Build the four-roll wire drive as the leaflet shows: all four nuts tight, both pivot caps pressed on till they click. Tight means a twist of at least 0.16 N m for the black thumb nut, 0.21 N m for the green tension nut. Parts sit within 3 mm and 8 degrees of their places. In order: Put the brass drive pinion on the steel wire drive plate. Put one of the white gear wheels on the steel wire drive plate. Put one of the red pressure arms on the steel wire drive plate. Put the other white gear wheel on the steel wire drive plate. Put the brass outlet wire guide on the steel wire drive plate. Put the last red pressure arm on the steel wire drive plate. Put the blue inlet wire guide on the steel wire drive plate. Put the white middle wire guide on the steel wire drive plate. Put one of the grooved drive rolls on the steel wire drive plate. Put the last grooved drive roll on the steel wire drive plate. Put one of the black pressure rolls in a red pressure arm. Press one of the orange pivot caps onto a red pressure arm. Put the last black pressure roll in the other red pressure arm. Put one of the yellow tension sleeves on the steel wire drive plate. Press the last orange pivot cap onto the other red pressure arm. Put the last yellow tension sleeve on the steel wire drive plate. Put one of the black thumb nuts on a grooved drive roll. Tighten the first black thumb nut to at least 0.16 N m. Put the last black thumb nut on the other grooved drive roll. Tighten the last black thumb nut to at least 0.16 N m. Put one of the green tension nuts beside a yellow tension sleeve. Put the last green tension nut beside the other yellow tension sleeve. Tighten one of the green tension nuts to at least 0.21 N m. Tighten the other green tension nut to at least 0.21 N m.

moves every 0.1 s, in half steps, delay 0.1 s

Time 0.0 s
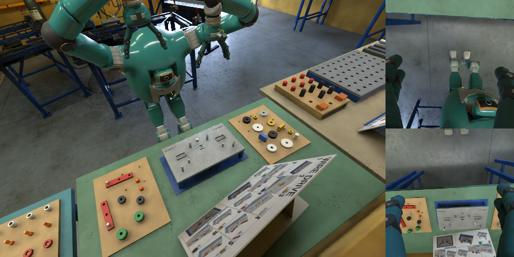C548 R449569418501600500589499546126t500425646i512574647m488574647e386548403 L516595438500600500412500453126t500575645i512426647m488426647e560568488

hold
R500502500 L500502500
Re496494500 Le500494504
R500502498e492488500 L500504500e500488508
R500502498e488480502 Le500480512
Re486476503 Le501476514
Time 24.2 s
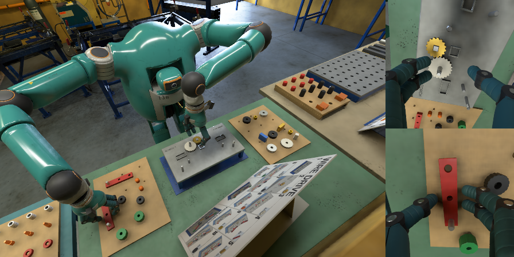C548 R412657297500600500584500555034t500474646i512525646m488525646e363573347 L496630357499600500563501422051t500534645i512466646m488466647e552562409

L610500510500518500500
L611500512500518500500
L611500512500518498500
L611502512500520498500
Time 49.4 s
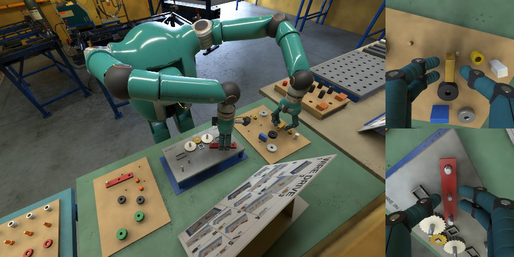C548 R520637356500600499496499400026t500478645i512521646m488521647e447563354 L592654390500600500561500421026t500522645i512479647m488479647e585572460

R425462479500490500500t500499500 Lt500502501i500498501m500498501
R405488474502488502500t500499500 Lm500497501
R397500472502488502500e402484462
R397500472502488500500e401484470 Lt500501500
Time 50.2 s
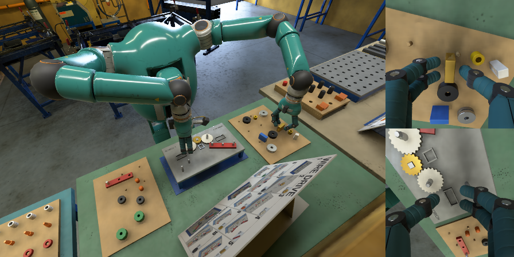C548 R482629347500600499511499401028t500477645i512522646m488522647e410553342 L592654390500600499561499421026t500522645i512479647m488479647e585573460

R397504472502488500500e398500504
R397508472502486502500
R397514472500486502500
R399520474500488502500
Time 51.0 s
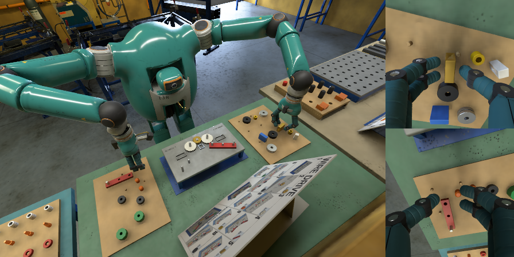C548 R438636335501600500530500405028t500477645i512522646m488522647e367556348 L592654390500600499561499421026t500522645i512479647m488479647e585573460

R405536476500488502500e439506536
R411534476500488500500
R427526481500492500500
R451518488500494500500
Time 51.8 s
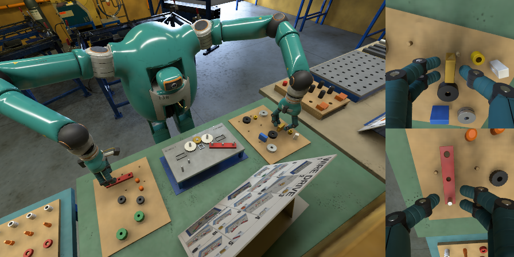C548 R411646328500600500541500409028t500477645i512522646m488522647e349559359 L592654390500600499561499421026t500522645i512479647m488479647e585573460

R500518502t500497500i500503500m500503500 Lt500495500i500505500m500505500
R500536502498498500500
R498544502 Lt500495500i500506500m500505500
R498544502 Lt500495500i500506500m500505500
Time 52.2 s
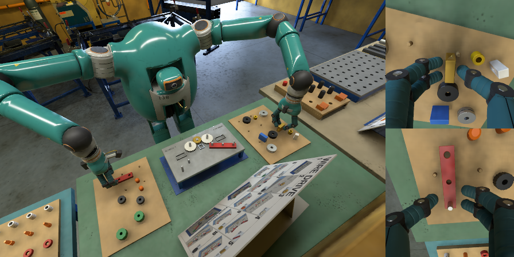C548 R411651328500600500542500409033t500474645i512525646m488524647e350561358 L592654390500600499561499421018t500518645i512483647m488483647e585573460

R498534500 Lt500495500i500506500m500505500
R500522500 Lt500495500i500506500m500505500
R502510500 Lt500499499i500502499m500501499
Lt500495497i500505497m500504498
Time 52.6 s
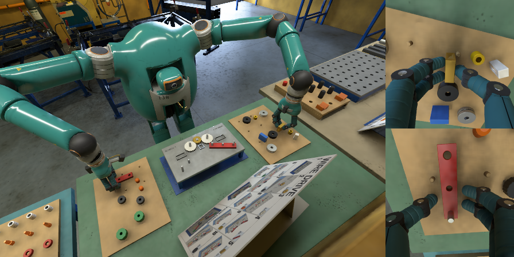C548 R410657328500600500542500409034t500474645i512525646m488525647e351563356 L592654390500600499561499421011t500515646i512487648m488486647e585573460

Lt500489495i500509496m500508496
Rm500501500 Lt500486494i500510496m500510496
Lt500487495
Li500510496
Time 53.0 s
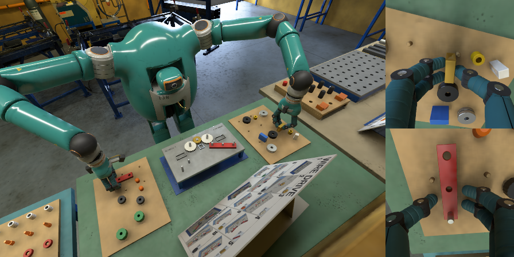C548 R410657328500600499542499409034t500474645i512525646m488524647e351563356 L592654390500600499561499421009t500514645i512488647m488487646e585573460

Rt500504500i500496500m500496500
Rt500505500i500495500m500495500
Rt500505500m500495500
Rt500505500i500495500m500495500
Rt500505500i500495500m500495500
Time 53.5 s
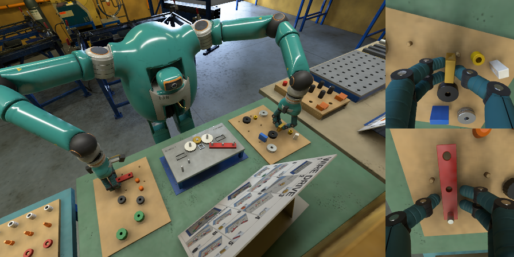C548 R411657328500600499542499409026t500478645i512521646m488521647e351563356 L592654390500600499561499421009t500514645i512488647m488487646e585573460

Rt500505500i500495500m500495500
Rt500499500i500495500m500499500
Rt500504498i500497499m500497499
Rt500510496i500494497m500493497
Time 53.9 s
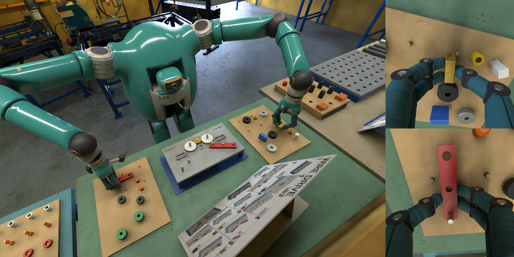C548 R411657328500600499542499409020t500481646i512517647m488518647e351563356 L592654390500600499561499421009t500514645i512488647m488487646e585573460

Rt500515494i500492496m500490496
Rt500513495
Ri500491497
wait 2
R500476500
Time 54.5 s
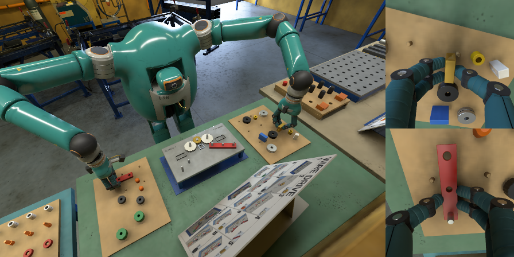C548 R410658328500600499542499409017t500483645i512517646m488517646e351563356 L592654390500600499561499421009t500514645i512488647m488487646e585573460

R502450500500496500500
R516432503500476500500
R534432507500452500500e510476500
R550448508500430500500e527482485
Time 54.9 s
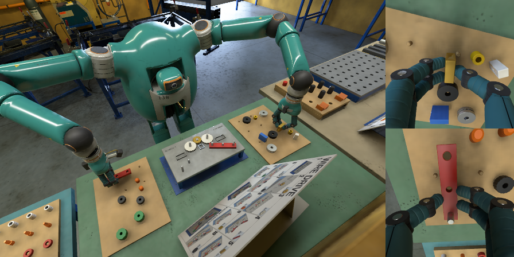C548 R412649329500600499549499413017t500483645i512517646m488517646e350561358 L592654390500600499561499421009t500514645i512488647m488487646e585573460

R560466510500416500500e539490474
R563476511502412500500e545496470
R565476511502410500500e543494472
R563476511500410498500e547496474
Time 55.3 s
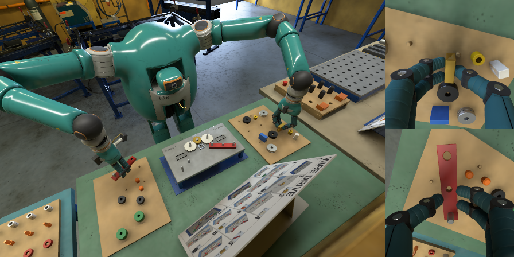C548 R424640331500600500589500454017t500483645i512517646m488517646e357558354 L592654390500600499561500421009t500514645i512488647m488487646e585573460

R563476511500410498500e547496476
R563476511500410500500e549496476
R565478511500410500500e553496476
R565482511500410500500e553498478
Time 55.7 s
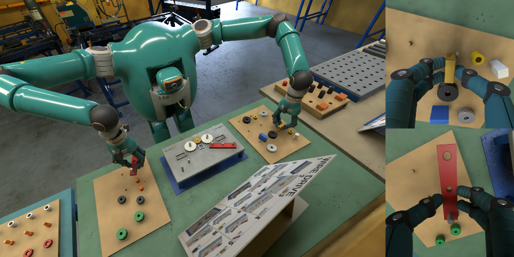C548 R438634333501600500598499520017t500483645i512517646m488517646e367557348 L592654390500600499561499421009t500514645i512488647m488487646e585573460

R564480509500410498500e553500480
R565484511500410498500e555502482
R565492513502410500500e559506482
R567494511500410500500e561506483
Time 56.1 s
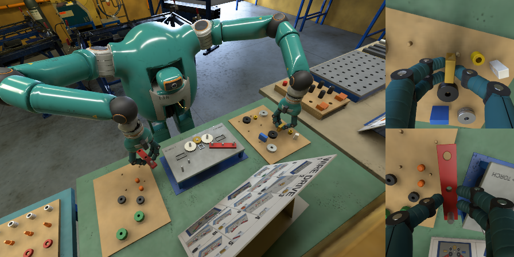C548 R452631335501600500564499577017t500483645i512517646m488517646e379557344 L592654390500600499561500421009t500514645i512488647m488487646e585573460

R567500511500410500500e563510485
R567500511500410498500e564512487
R567498511500410498500e564512491
R567502513500408500500e566514493
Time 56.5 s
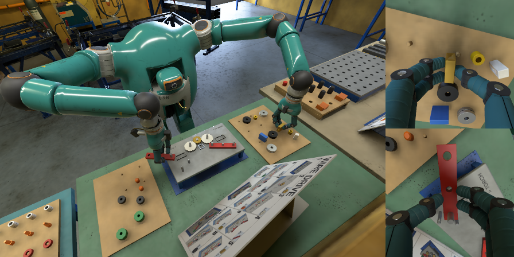C548 R466630338501600501502499600017t500483645i512517646m488517646e393558341 L592654390500600499561499421009t500514645i512488647m488487646e585573460

R567500513500410498500e566514497
R567500511500412498500e566514499
R563500511500416500500e562514501
R548506510500436500500e548514502
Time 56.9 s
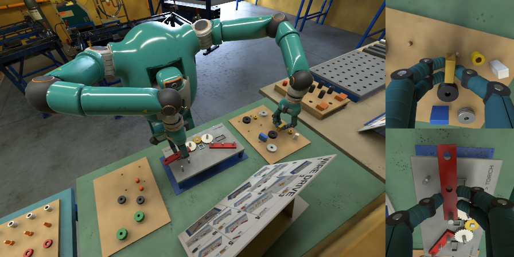C548 R481630340500600501440499580017t500483645i512517646m488517646e407562340 L592654390500600499561499421009t500514645i512488647m488487646e585573460

R530512505500458498500e528512503
R512510502500480498500
hold
hold
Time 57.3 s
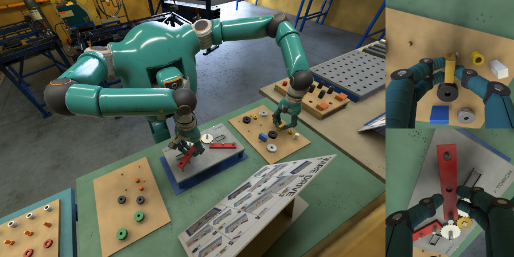C548 R488632342500600501416499555017t500483645i512517646m488517646e414564340 L592654390500600499561499421009t500514645i512488647m488487646e585573460

hold
R500502500498500500500
R498504500496500500500
R498504500
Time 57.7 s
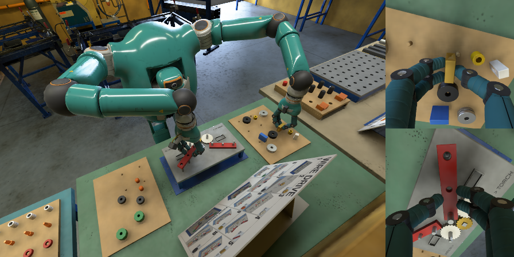C548 R488632342500600500416500554017t500483645i512517646m488517646e414564340 L592654390500600499561500421009t500514645i512488647m488487646e585573460

hold
hold
R500500498500500498500
hold
hold
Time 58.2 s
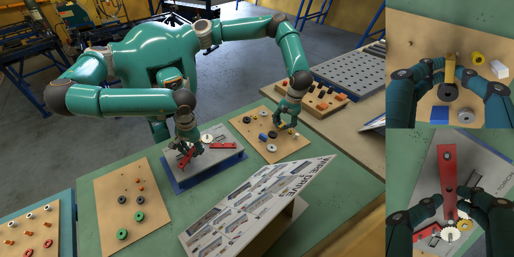C548 R488633342500600499416500554017t500483645i512517646m488517646e414564340 L592654390500600499561499421009t500514645i512488647m488487646e585573460

hold
R500506500
R500510500
R500508500
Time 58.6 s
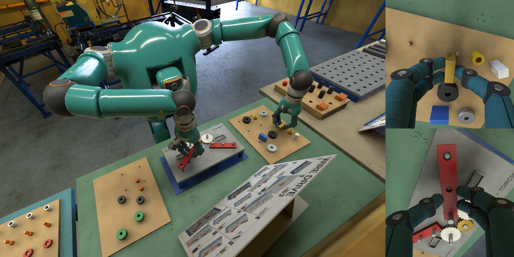C548 R488633341501600499416501554017t500483645i512517646m488517646e414564340 L592654390500600499561499421009t500514645i512488647m488487646e585573460

hold
hold
R500506500502500502500
R500514500
R500516500
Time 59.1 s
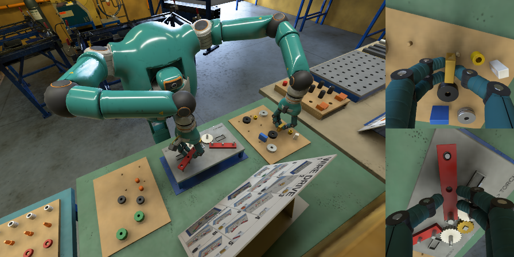C548 R488635341500600500416500554017t500483645i512517646m488517646e414565340 L592654390500600499561499421009t500514645i512488647m488487646e585573460

R500512500
hold
hold
hold
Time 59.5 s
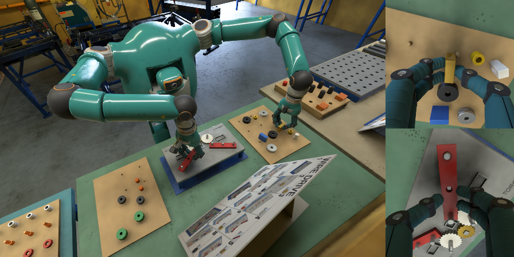C548 R488637341500600500416500554017t500483645i512517646m488517646e415567340 L592654390500600499561499421009t500514645i512488647m488487646e585573460

R500510500
R500520500
R500524500
R500520500
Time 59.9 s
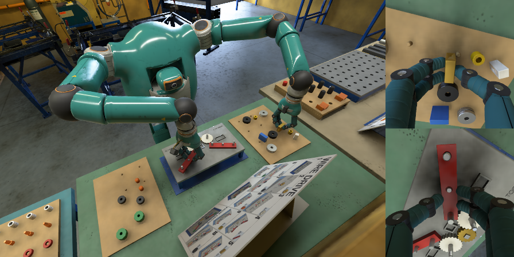C548 R488640341500600500416500554017t500483645i512517646m488517646e415568339 L592654390500600499561499421009t500514645i512488647m488487646e585573460

hold
hold
hold
Rt500506498i500495499m500495499 L500478500
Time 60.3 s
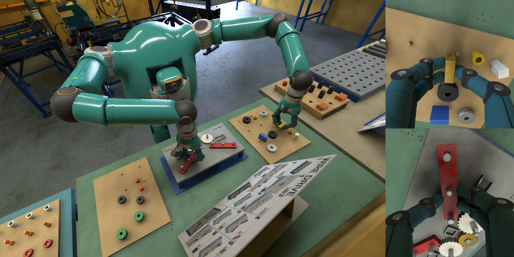C548 R488642341500600500416500554017t500483645i512517646m488517646e415570339 L592654390500600499561499421009t500514645i512488647m488487646e585573460

Rt500500501i500499500m500499500 L496454498
Rt500498500i500501500m500501500 L480432491500502500500
R498498500t500497500i500503500m500503500 L457426484
R500480500t500497500i500504500m500503500 L431440475500502500500
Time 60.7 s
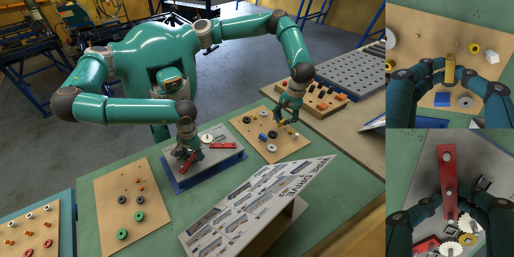C548 R488642342500600500416500554020t500481645i512518647m488518647e415570339 L589644389500600499561499420009t500514645i512488647m488487646e585569461

R498458498500502500500t500498500i500503500m500503500 L415460467500504500500
R482440491500512500500t500498500m500503500e478462501 L404468464502504500500
R461440482500524500500i500501500e460458500 L404470464502504500500
R437462471500540500500e436472499 L404470464
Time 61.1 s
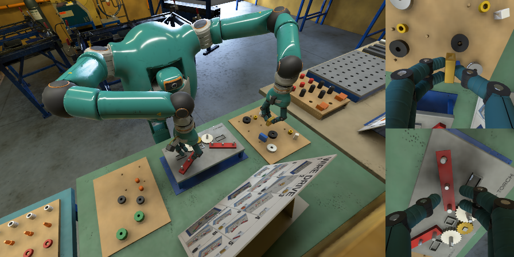C548 R486634341500600500418500557026t500478645i512521647m488521647e413565340 L574636383500600499559499419009t500514645i512488647m488487646e583566455

R416486461500552500500t500499500i500501500e418486499 L404470464500504502500
R406502458500560500500e412494502 L402472464500504502500
R408512458500562500500t500499500e414498505 L403478466
R410518458500562500500e420502509 L402482464500504500500
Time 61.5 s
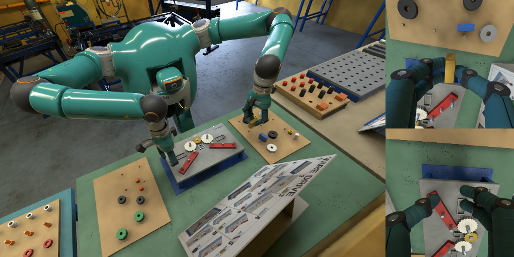C548 R467630332501600500449500586028t500477645i512522647m488522647e396561340 L550629374500600500557500418009t500513645i512488647m488487646e579563443

R412526458500560500500e424506513 L402486462
R412536460500560500500e431510515 L400494462500504502500
R414542461500560502500e437512515 L402498464500504502500
R420544463502558500500e445514514 L402498464500504500500
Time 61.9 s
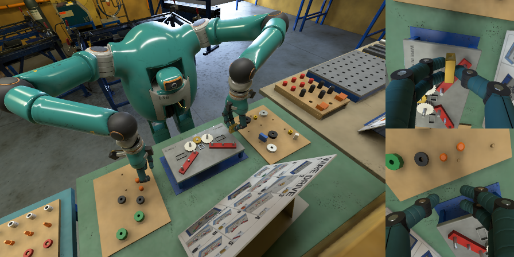C548 R448636323501600500492500600029t500476645i512522647m488522647e379562342 L529627366499600500554501416009t500513645i512488647m488487646e571562429

R425542465500554500500e451512516 L402500464500504500500
R441532470500542500500 L400498464500504502500
R459522482500530500500 L400500464500504502500
R480514493500516502500 L402502464500504500500
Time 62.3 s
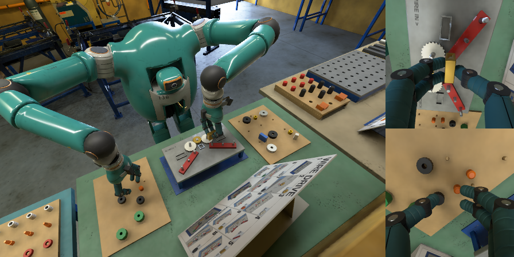C548 R434644316501600500528499596029t500476645i512522647m488522647e369565346 L507627358499600501552501415009t500513645i512488647m488487646e559562414

L402498464500504500500
L404498464
L409500468498504500500
L431506475
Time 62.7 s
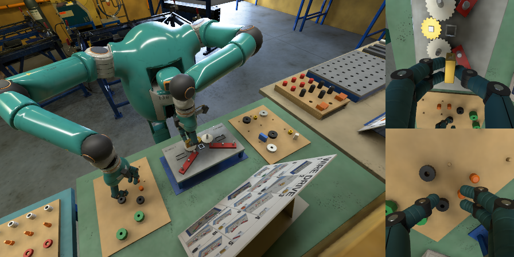C548 R432645316500600500532500595029t500476645i512522647m488522647e367565346 L486627350499600501550502413009t500513645i512488647m488487646e541563402

L459510484
L482508493500500502500
hold
hold
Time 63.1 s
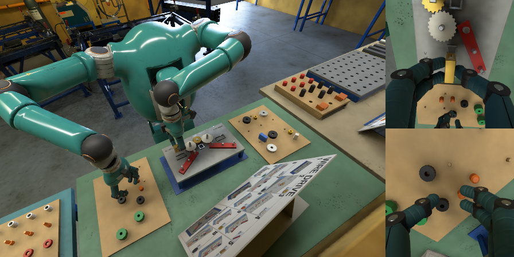C548 R432645316500600500532500595029t500476645i512522647m488522647e367565346 L478628347499600501549502413009t500513645i512488647m488487646e532564398

hold
L502512500
L502526498498500500500
L502534498
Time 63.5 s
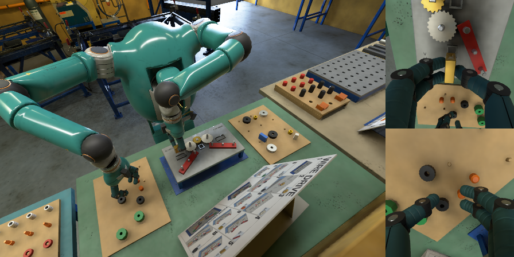C548 R432645316500600500532500595029t500476645i512522647m488522647e367565346 L478629347499600501549501413009t500513645i512488647m488487646e532565398

L500532498
L500526498
L500518498
L502516500
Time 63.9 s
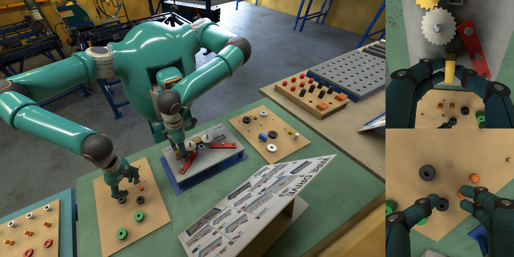C548 R432645316500600500532500595029t500476645i512522647m488522647e367565346 L478637346499600500549501413009t500513645i512488647m488487646e532569397

L502516500
hold
L500502500
hold
hold
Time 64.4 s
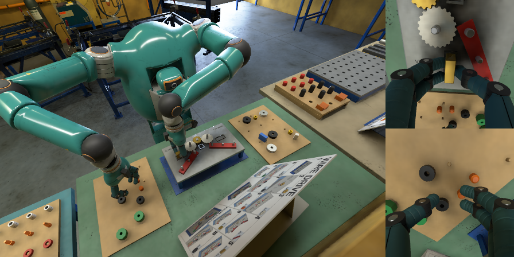C548 R432645316500600500532500595029t500476645i512522647m488522647e367565346 L479639346499600500549501413009t500513645i512488646m488487646e532570397

Lt500491496i500508497m500507497
L500500500t500497499i500503499m500502499
Lt500501500i500499500m500499500
L500496500t500502500i500498500m500498500
L500476500t500503500i500497500m500497500
L506456502500502500500t500504500i500496500m500496500
L539456512500516500500t500505500i500494500m500495500
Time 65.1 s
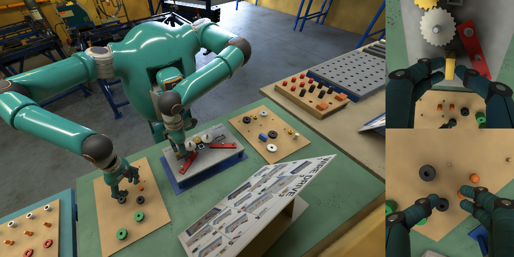C548 R432645316500600500532500595029t500476645i512522647m488522647e367565346 L479635346499600500548501413015t500517645i512485647m488484646e532569397

R500500500 L571468523500530500500i500495500m500496500
L595482530500540500500t500503500m500497500
L601494532500544500500
L603500532500544500500e578496553
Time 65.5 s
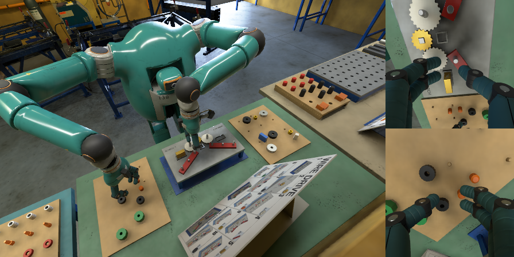C548 R432645316500600500532500595029t500476645i512522647m488522647e367565346 L495630351499600500527500404025t500521645i512480647m488480646e544565403

L603500532500544500500e572496555
L603500534502544500500
L603502534502544500500
L603500532500544498500
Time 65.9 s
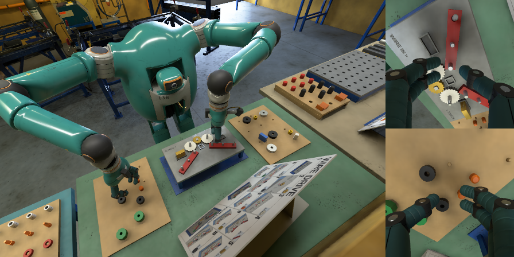C548 R432645316500600500532500595029t500476645i512522647m488522647e367565346 L517630359499600500494500400026t500522645i512479647m488479646e561565415

L603500532500544498500
L601506532500546500500
L601512532500546500500
L599524532500546500500
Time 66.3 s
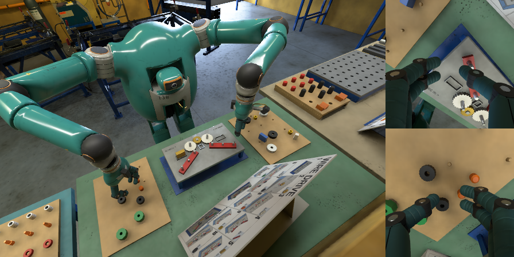C548 R432645316500600500532500595029t500476645i512522647m488522647e367565346 L539631366499600500461500408026t500522645i512479647m488479646e573566430

L597532530500544500500
L593542530500544498500
L587544526500542498500
L569538521500534500500e513510529
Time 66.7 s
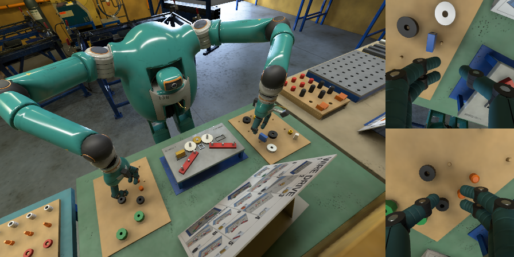C548 R432645316500600500532500595029t500476645i512522647m488522647e367565346 L560638373500600500433500425026t500522645i512479647m488479646e580570442

L547526514500524500500
L522512507
hold
hold
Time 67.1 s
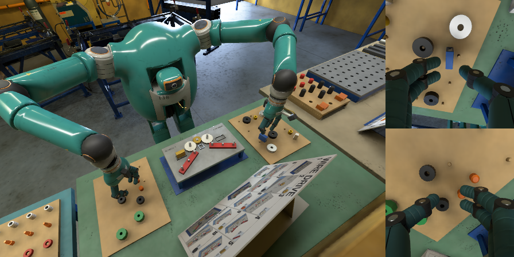C548 R432645316500600500532500595029t500476645i512522647m488522647e367565346 L569643375499600500423500436026t500522645i512479647m488479646e582572447

hold
L498518500
L498534502
L498546504
L498544502
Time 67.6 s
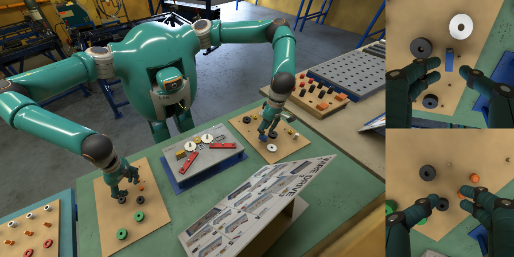C548 R432645316500600500532500595029t500476645i512522647m488522647e367565346 L569646376500600500424500436026t500522645i512479647m488479646e582574447

L500534500
L500522500
hold
L500504500
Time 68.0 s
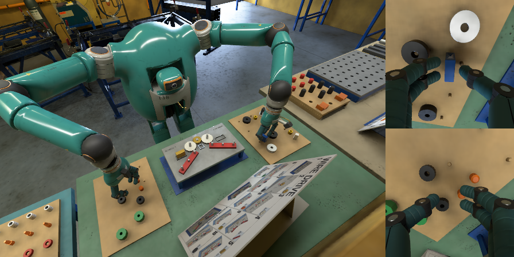C548 R432645316500600500532500595029t500476645i512522647m488522647e367565346 L568654376500600500424500436026t500522645i512479647m488479646e582577446

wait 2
Lt500496500i500505500m500504500
Lt500495500
Li500505500m500505500
Lt500495500i500506500m500505500
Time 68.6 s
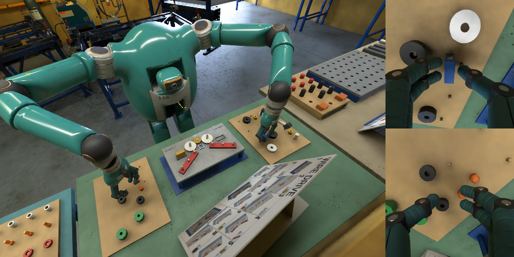C548 R432645316500600500532500595029t500476645i512522647m488522647e367565346 L568654376500600500424500436022t500520645i512481647m488481646e582578446

Lt500495500i500505500m500505500
Lt500495500i500506500m500505500
Lt500499500i500501500m500501500
Lt500495498i500505498m500503499
